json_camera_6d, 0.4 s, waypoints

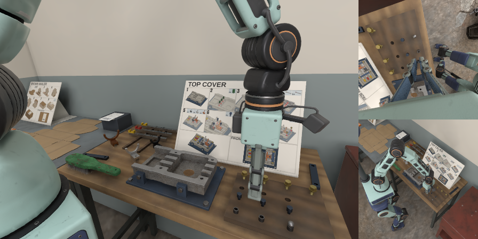R 164 147 391, 6 94 34, -44 33 -83, 11. Base. Camera 360, -6 -94 -34
{"arm": {"position": [0.164, 0.147, 0.391], "rotation": [0.893, 0.097, -0.439, -0.445, 0.330, -0.832], "gripper": 0.011}, "base": [0.000, 0.000, 0.000]}

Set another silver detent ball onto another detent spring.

{"arm": {"position": [0.045, 0.096, 0.488], "rotation": [0.894, 0.099, -0.437, -0.444, 0.328, -0.834], "gripper": 0.008}, "base": [0.000, 0.000, 0.000]}
